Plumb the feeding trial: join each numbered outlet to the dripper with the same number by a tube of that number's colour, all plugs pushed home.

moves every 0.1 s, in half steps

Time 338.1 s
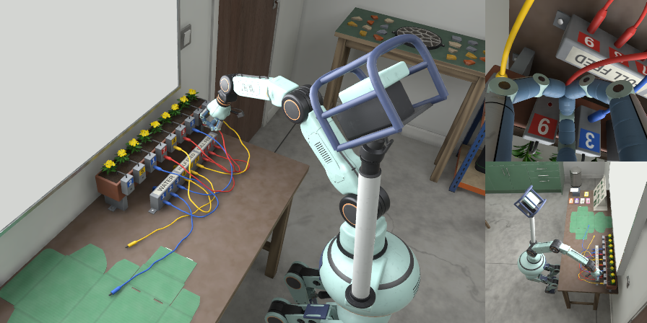C541 R486779625469593518448500414000t500490633i504503634m494504633e561696551

R515500493497500495500t500513490i480487482m515490485
R509500496
R503500497500500498500t500514489
R502500500
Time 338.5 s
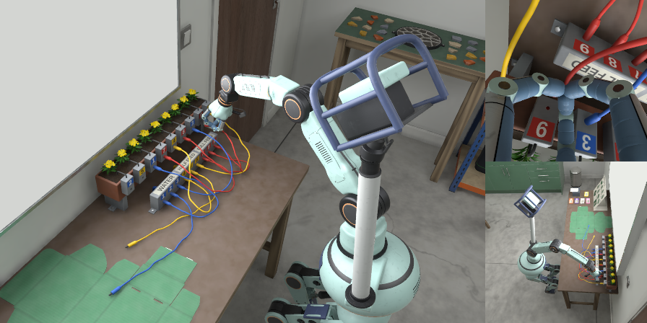C541 R488779624471594517448500414000t500490634i504503635m494504633e561695550

hold
hold
hold
R500500500503500505500
R500500498507500511500
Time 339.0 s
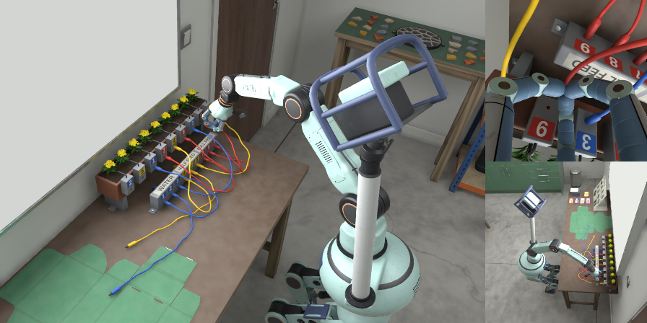C541 R488779624469593519448500414000t500490634i504503635m494504633e562694550

R502498498510500518500
R502498498513500524500
R500498500514500526500
R498498500513502524500
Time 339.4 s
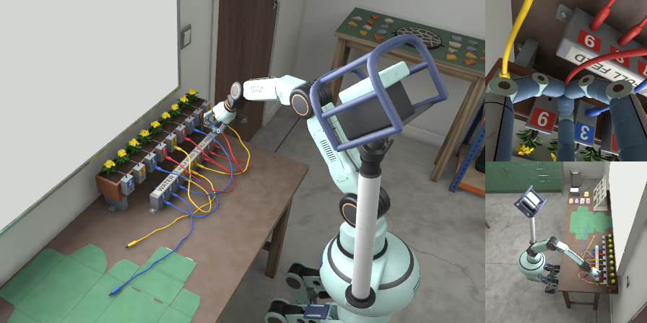C541 R488779624454584527448499415000t500490634i504503635m494504633e566688546

R498498500513502520500
R498498500509500514500
hold
R500500500502500502500
